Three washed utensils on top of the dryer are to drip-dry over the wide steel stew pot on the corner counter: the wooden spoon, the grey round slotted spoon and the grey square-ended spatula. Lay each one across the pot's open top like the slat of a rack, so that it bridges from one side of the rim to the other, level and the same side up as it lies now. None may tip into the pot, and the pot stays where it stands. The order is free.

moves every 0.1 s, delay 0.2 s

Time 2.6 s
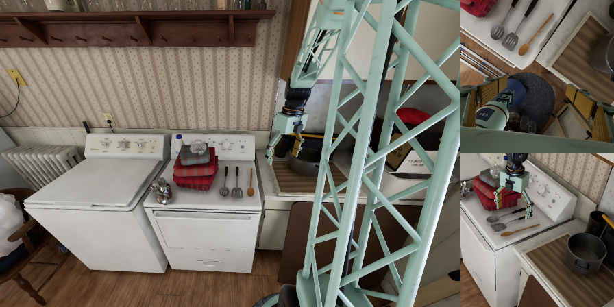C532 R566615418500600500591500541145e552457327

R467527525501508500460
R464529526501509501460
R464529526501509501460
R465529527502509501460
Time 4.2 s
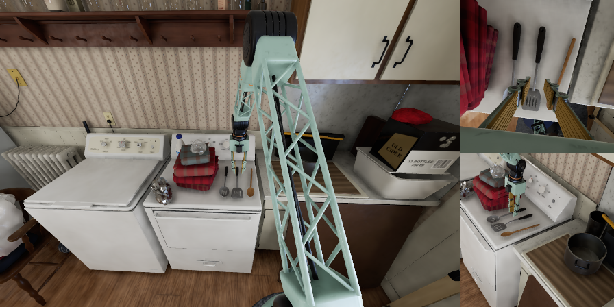C532 R514666457501600498600499496041e525494379

R498511501
R500506500
R500503500
hold
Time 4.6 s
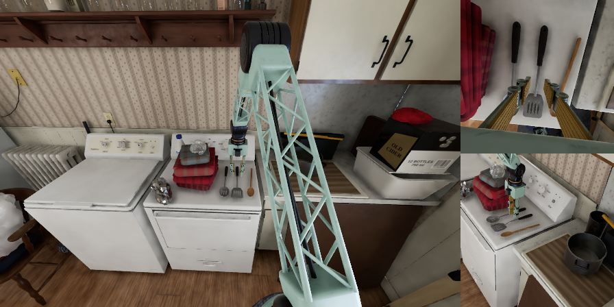C532 R513671457500600499600500496041e524497382

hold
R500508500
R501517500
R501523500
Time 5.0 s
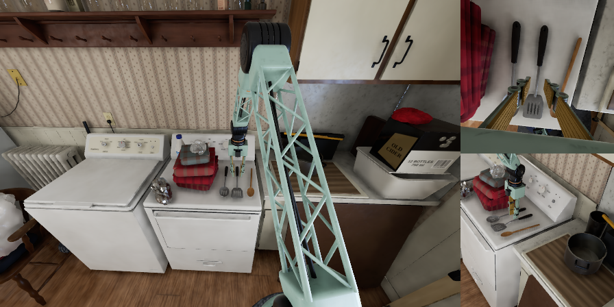C532 R513672458500600500600500496041e524497383

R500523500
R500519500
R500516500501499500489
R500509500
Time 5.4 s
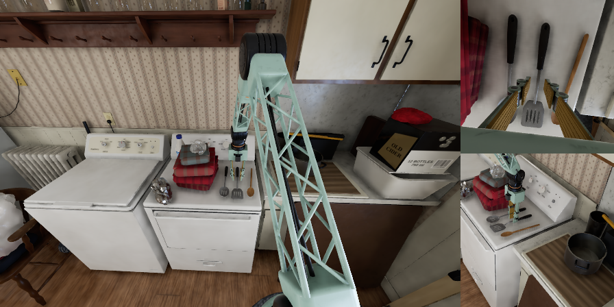C532 R513682457500600499600500496041e523503387

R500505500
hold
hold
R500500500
